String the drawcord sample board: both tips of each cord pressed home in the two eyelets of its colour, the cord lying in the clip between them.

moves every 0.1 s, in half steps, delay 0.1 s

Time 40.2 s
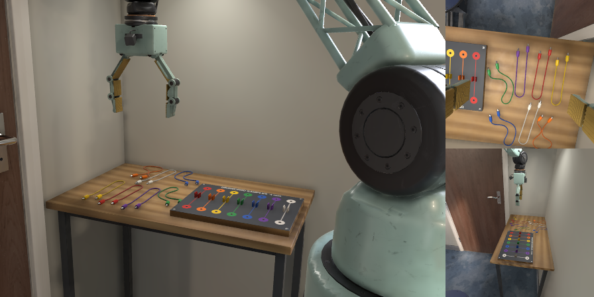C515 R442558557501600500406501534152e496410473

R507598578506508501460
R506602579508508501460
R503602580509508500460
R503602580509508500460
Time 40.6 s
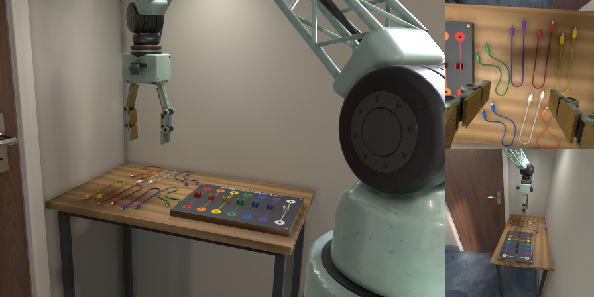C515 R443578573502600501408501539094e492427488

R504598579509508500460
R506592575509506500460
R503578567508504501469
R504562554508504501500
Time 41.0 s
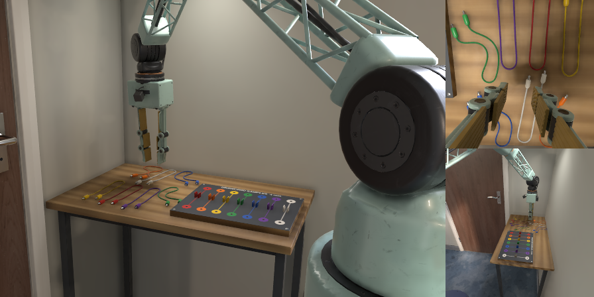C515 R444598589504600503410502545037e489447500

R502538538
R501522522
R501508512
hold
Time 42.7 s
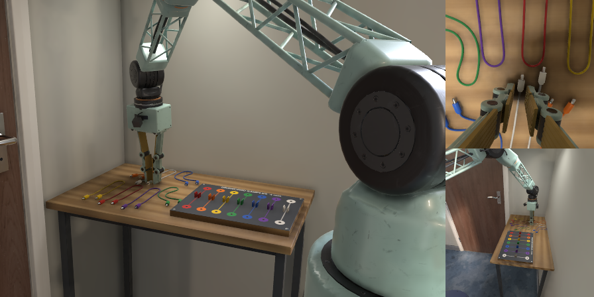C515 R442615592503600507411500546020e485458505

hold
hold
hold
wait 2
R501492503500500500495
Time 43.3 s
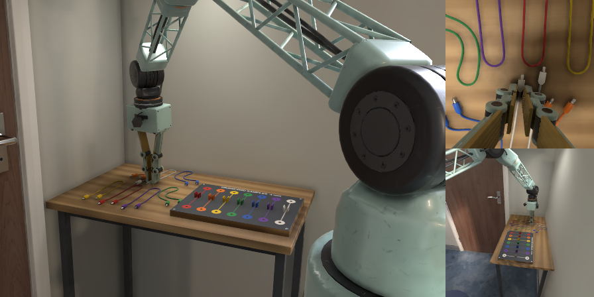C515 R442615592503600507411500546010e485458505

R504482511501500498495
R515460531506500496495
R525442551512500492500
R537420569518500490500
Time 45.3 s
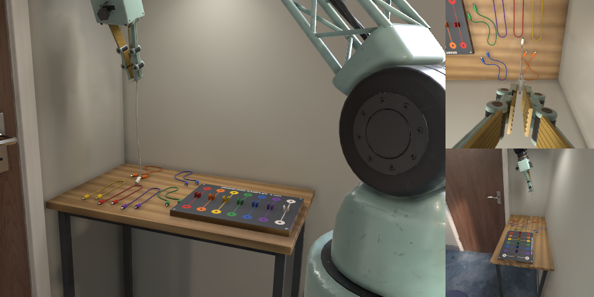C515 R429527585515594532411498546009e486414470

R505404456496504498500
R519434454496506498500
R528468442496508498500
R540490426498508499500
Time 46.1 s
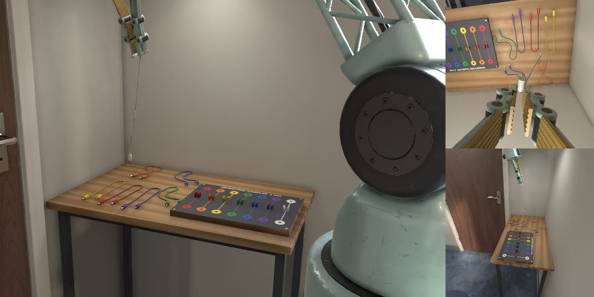C515 R440510555517594531416498554009e497392447

R582498353495518498500
R588498353492518499500
R594500360492520499500
R600500372490520498500
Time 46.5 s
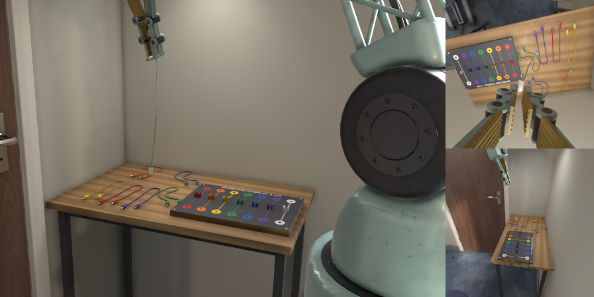C515 R457510526520593530422497562009e510377427

R604500382491520496500
R607502395491520496500
R610508407493520497500
R613530419493520497500
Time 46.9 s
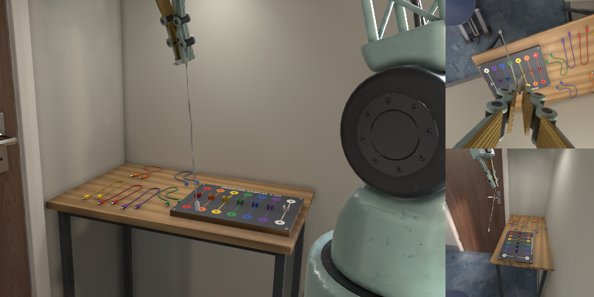C515 R479510502523594526430497572009e526368409

R616556432495520498500
R614586446495520496500
R609602457497518497500
R596612467497514497500
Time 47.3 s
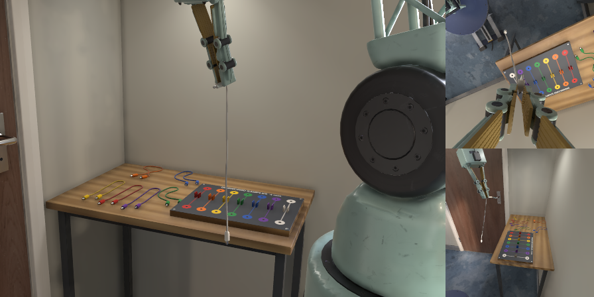C515 R502523489526594521440498580009e536365402

R587610471497512497500
R577606484500512496500
R572600502503514493500
R567590530508514486500
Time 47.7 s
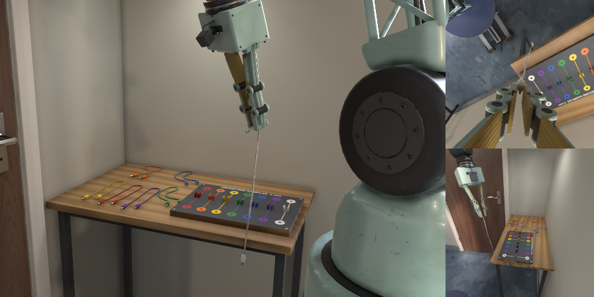C515 R520546484530594518448500585009e533368412

R562578557512516479500
R551570576513516475500
R541566584514514473500
R535562584515512472500
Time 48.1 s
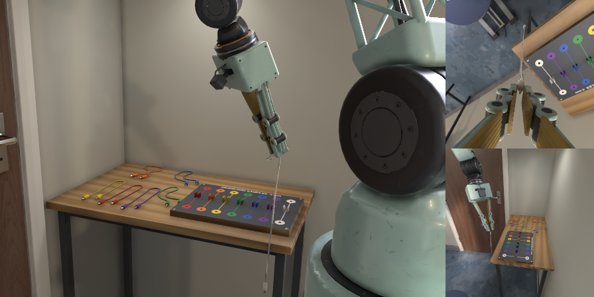C515 R532562495543588518458502591009e522377436

R530560584517510472500
R528560585516510474500
R527560587514510473500
R527560587512510473500
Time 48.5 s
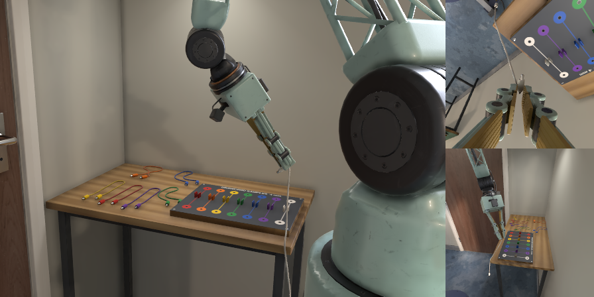C515 R539575512560578520467502594009e509394460

R527562587512508473500
R528564585512508474500
R527564587512508474500
R529564587512506474500
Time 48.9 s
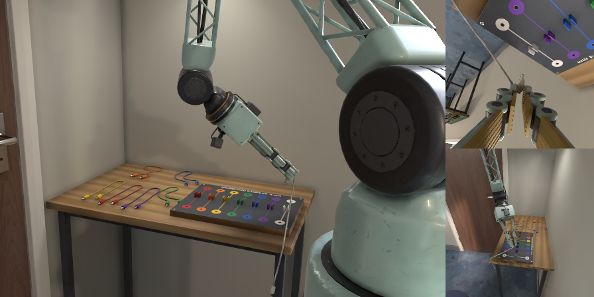C515 R544585527572567518475502597009e499416482

R528564589509504475500
R524556579509500480500
R519546566507498484500
R514532546507494490500
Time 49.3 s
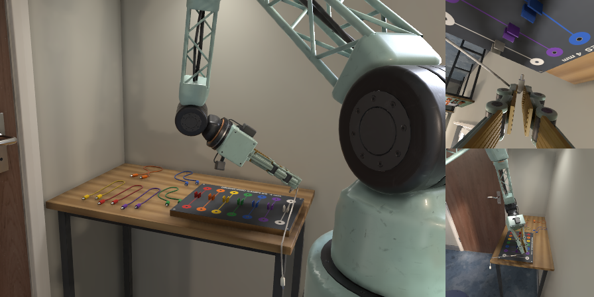C515 R550599545584553515482501598009e495440499

R509522533504494495500
R505512518
R501504507501498498500
hold
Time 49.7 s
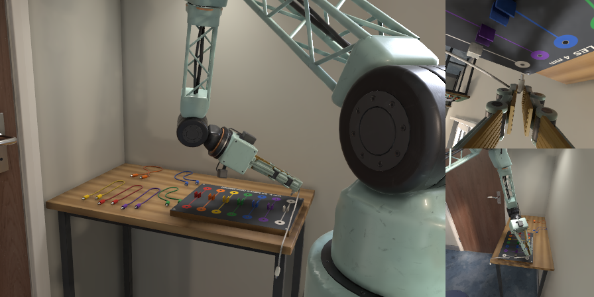C515 R551603551585549518480500598009e495448504

hold
hold
hold
hold
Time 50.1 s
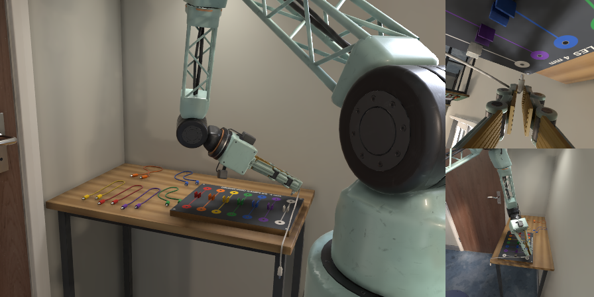C515 R551603551586549518479500598009e494449504

hold
hold
hold
hold
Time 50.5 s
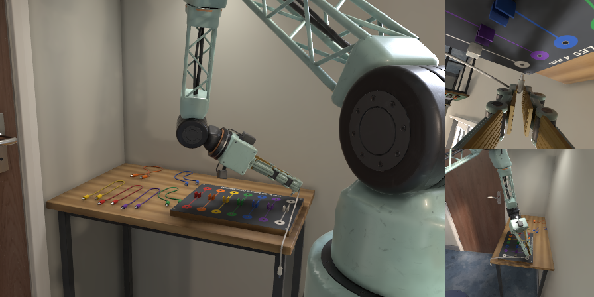C515 R551603551586548518479500598009e494449505

R500502500
R500514496502500496500
R501524494502500495500
R500524496
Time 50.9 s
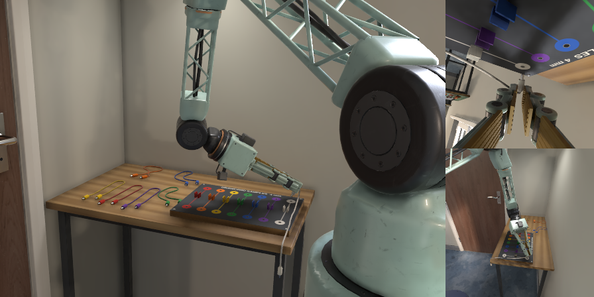C515 R551605550586548518480500598009e494450505

R499516497
R498510499500500500500
R496508500
hold
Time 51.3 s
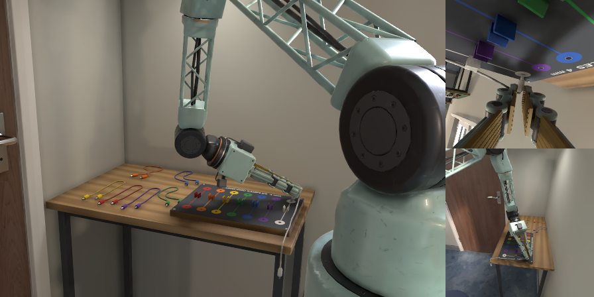C515 R551607550587546518480499598009e492455507

R496506498500500500507
hold
hold
R496504500
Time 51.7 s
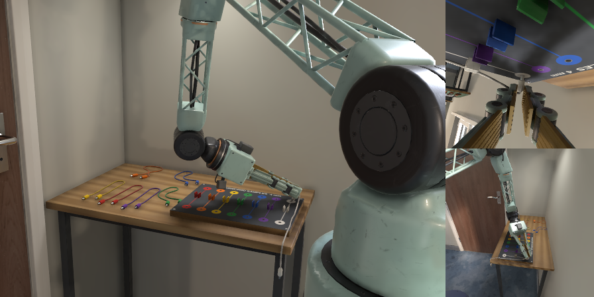C515 R551608550587545519480499598010e491456507

R492502499
R490502498
R488502497
R488504497
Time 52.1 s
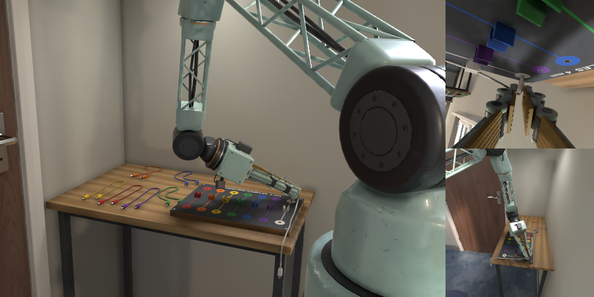C515 R550608550588545519480499598010e491456507

R488504497
R490502498
R492502499
hold
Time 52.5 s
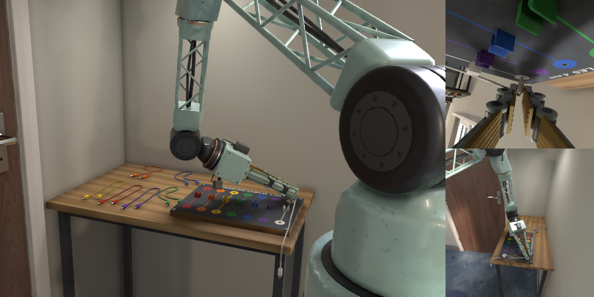C515 R549608550587545518480499598010e490456506

hold
R498502499499500502490
hold
hold
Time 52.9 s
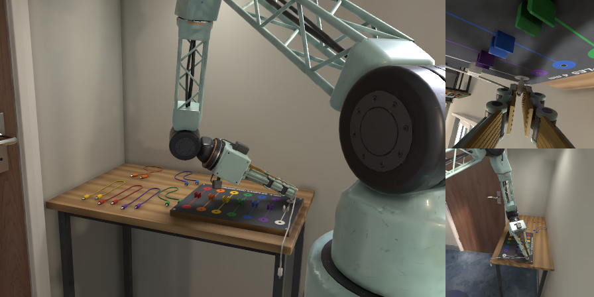C515 R548608550587545518480499598010e489456506

hold
hold
hold
hold
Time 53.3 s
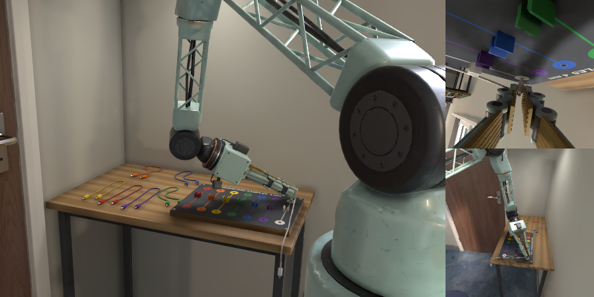C515 R548608549587545518480499598009e489456506

R502506501497500507500
R504512502495502511500
R504516502
R504520502498502505500
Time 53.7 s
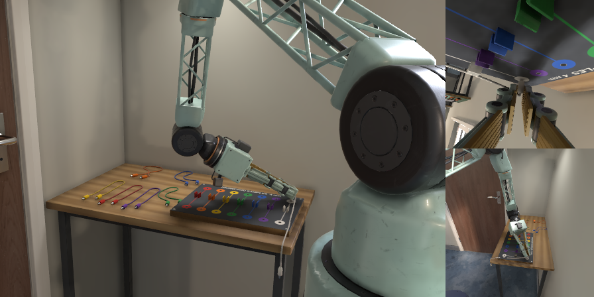C515 R548608550586548517480500598009e491454506

R504520502499500502500
hold
hold
hold
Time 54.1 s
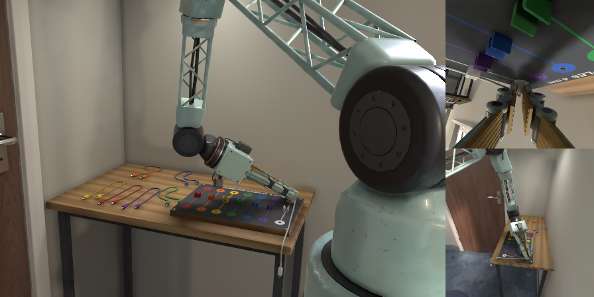C515 R549610550585549516481500598009e492455506

R500500500500500500500
hold
hold
hold
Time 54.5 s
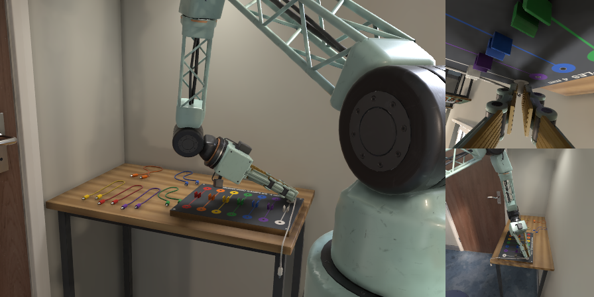C515 R549610550585549516481500598009e492455506

R502500501500500500510
hold
hold
hold
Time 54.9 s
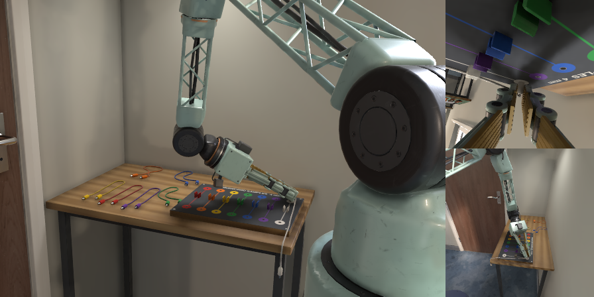C515 R549610550585550516481501598009e492455506

R500502500
hold
hold
R496496500
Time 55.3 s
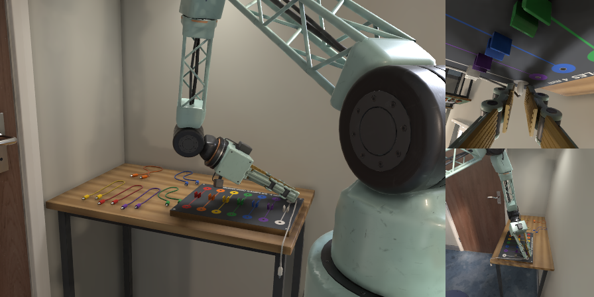C515 R549610550585549516481501598020e492455507

R490492498499500502500
R480480491499498506500
R472468483498494510500
R472458474495488520500
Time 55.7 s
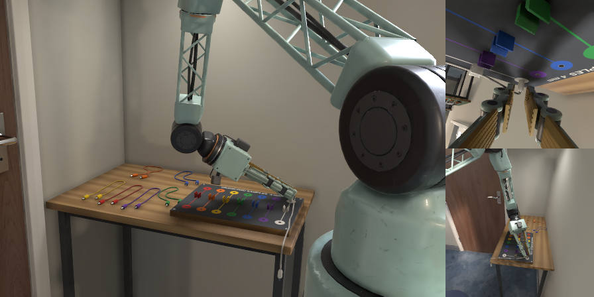C515 R546607549584552517480500598020e491452505

R476454465492482527500
R482456452487478534540
R483466444480474539540
R487472437475472541540
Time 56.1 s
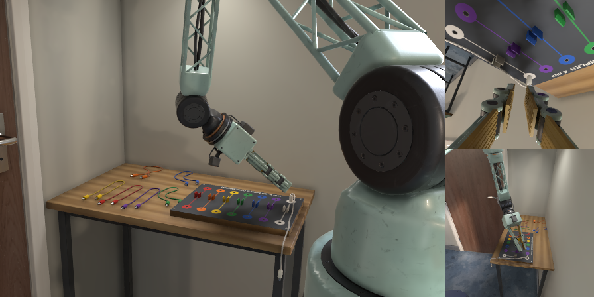C515 R541599541570567525465501594020e495432493

R488480429468470541540
R482490424461466537529
R483498426457466531500
R483500435461470524500
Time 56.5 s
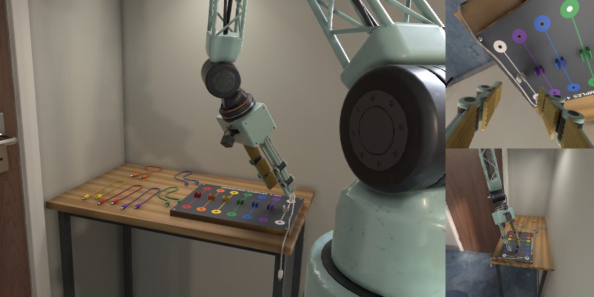C515 R538595528548584524446507584064e510410481

R483504444466474517500
R484506447469476515500
R480512438466472511500
R473518424463466510500
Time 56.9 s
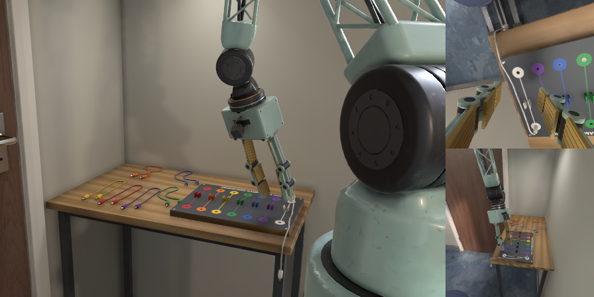C515 R535595516534593512428517567064e518403476

R469528414464462506500
R469538409471464502500
R469546414478472499500
R476548426485482500500
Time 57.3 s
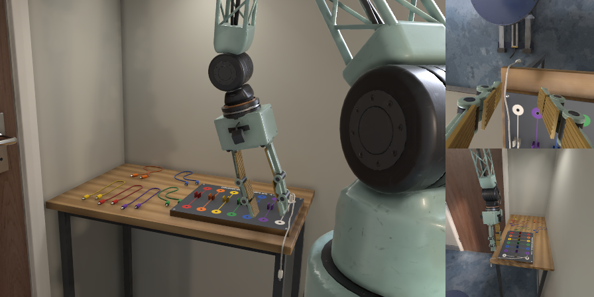C515 R529600499529596500413527542064e514404476

R483540444491492500500
R490530463495498502500
R496518480
R500510491
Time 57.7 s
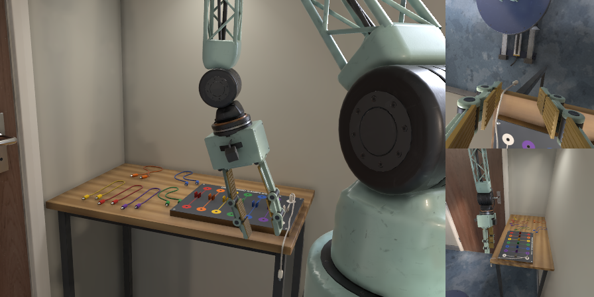C515 R524608487531595497410530532064e505410478

R499504497497500501500
hold
hold
R503500499
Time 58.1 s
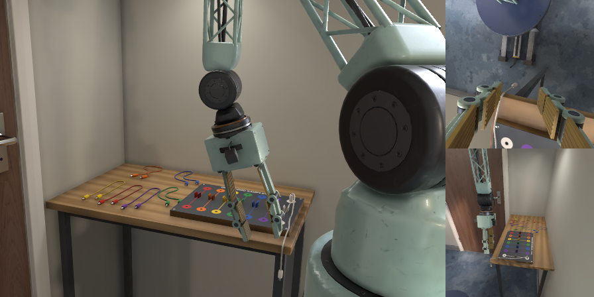C515 R524609487531595496410530532064e504411479

R505506498502500501466
R510518492505500498500
R514530489508500497500
R517534488508500497500
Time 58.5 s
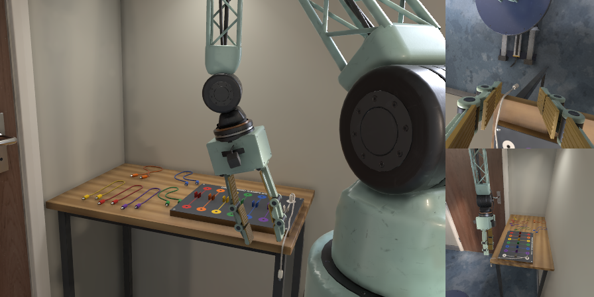C515 R526611486531595497410530532064e504413480

R518536489508500497500
R517536488510500498500
R516540490510500498500
R523554493508500497500
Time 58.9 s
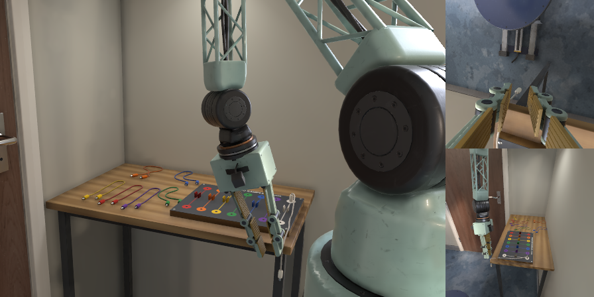C515 R529619483533594503411530534030e499420486

R526568501
R526566505
R522550510502500501492
R514530513
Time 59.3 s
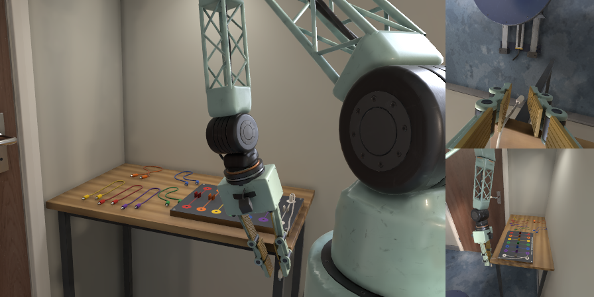C515 R535632483534594505411530535030e496435496

R508514512
hold
R501500503
hold
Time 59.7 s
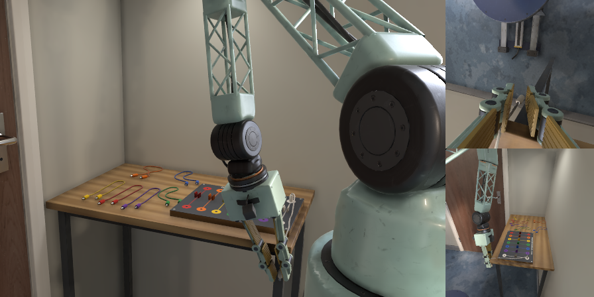C515 R536635485534594505411530535022e498439500

hold
hold
R500500500500500500478
hold
hold
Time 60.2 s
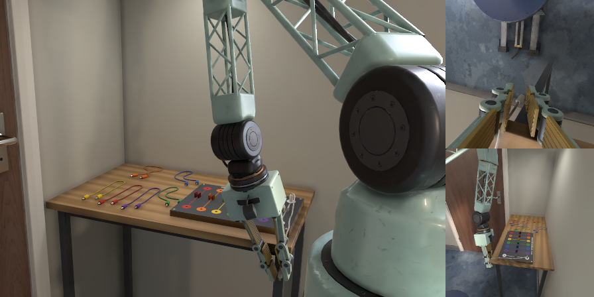C515 R536635485534594505411530535022e498439500

hold
hold
hold
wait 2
R497494492
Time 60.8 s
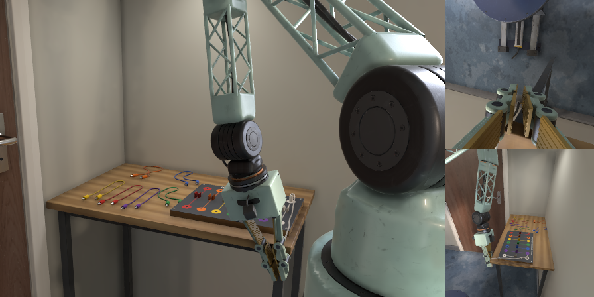C515 R536635485533594505411530535009e498439500

R491484481
R483466466496500498500
R475450458492500494500
R473446462490500493500
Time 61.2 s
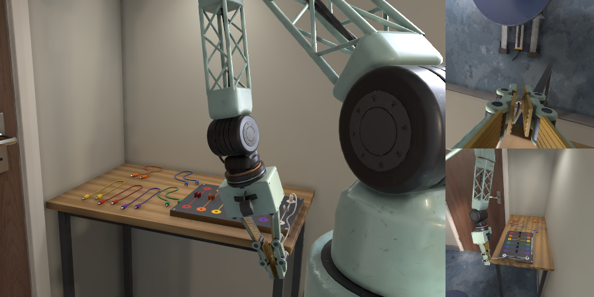C515 R534630480534594505411530535009e496436497

R476452471489502495500
R478456477488502497500
R477452479488500497500
R475446482490500498500
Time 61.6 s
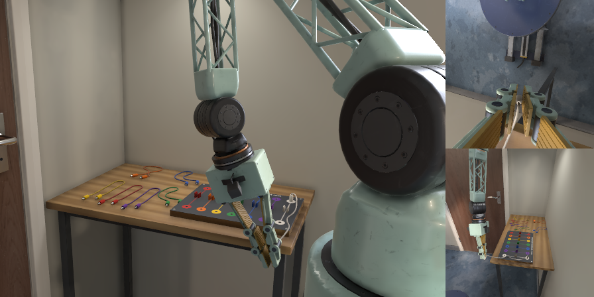C515 R529621475537593500412535533009e492425486

R476442485491500500500
R478438486490502502500
R484430493490502502500
R489426500488502501500
